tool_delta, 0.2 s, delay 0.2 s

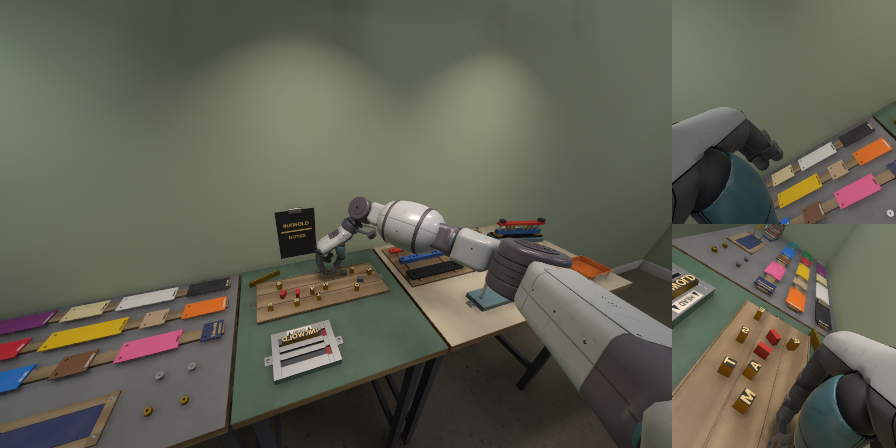R -24 543 640, -4 100 -2, -98 -4 -20, 4, tips 21 41 154, 24 75 155, 9 54 89. L -508 119 182, 0 100 0, 35 0 -94, 119, tips 22 14 152, 30 -130 154, 6 -130 154. Camera 597, 0 48 88, 100 0 0

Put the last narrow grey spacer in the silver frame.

R548516481504501462496t500502499i500498499m500500500 L500500500
